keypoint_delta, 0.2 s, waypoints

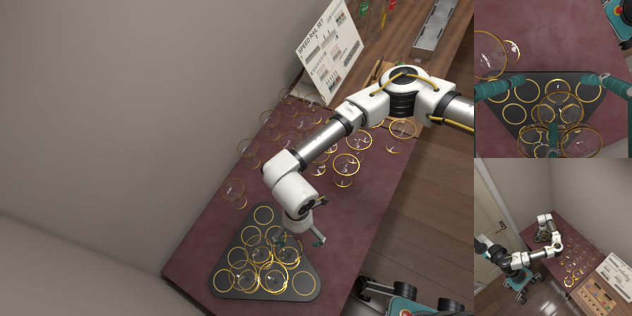R 4 899 269, -1 100 0, -7 0 -100, 94, tips 0 -53 200, 46 27 199, -46 27 200. Base. Camera 1069, -17 83 53, 98 20 0

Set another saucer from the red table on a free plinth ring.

R547498544500501495501501504i501500500m500500500 B500500500
